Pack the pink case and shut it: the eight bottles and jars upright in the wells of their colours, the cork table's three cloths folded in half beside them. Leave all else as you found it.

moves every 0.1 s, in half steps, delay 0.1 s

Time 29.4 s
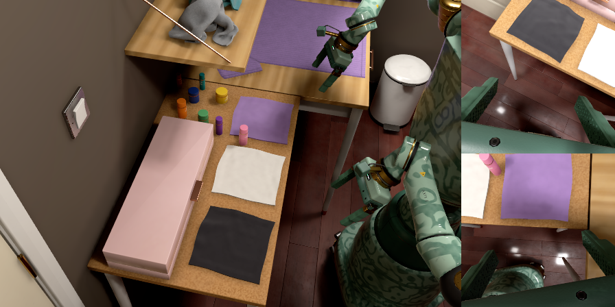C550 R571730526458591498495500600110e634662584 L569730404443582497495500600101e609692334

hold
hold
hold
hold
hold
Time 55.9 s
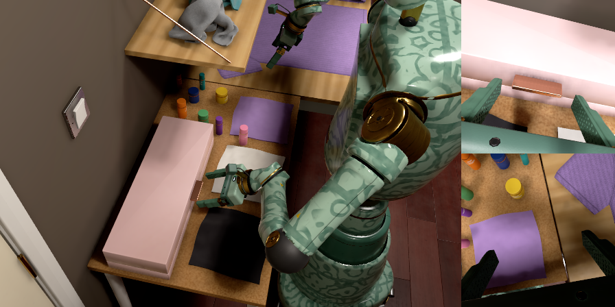C550 R536730554459591509522500598110e612662593 L482760435415550518521500598092e530704359

L482510503500500500497
L486508502
L490508501
L494504502
hold
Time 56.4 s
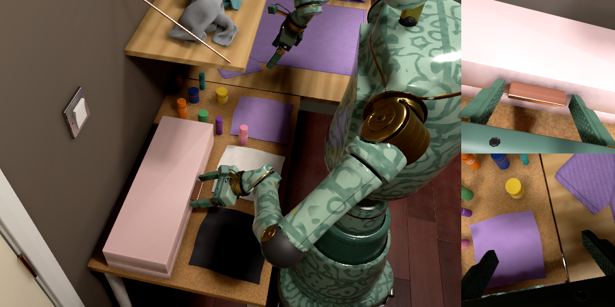C550 R536730554459591509522500598110e612662593 L477763436415550518521500598085e528704361

hold
L500498500500500500496
hold
L500500500500500500496
hold
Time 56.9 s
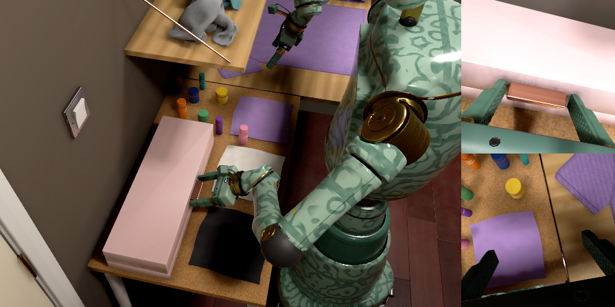C550 R536730554459591509522500598110e612662593 L477763437415550518521500598076e528704362

L502500499500500500496
hold
L500498500500500500496
hold
L501498502500500500496
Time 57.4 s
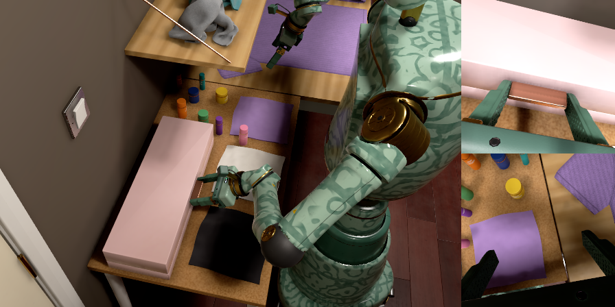C550 R536730553459591509522500598110e612662593 L477763436415550518521500598070e528704361

hold
hold
hold
hold
hold
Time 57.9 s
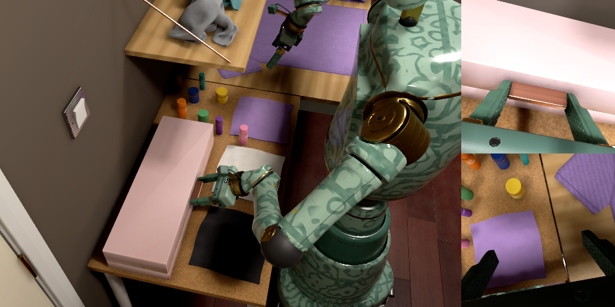C550 R536730553459591509522500598110e612662593 L477763436415550518521500598070e528704361

hold
L501496502
L499492503
L499488503
L496484501500500500500
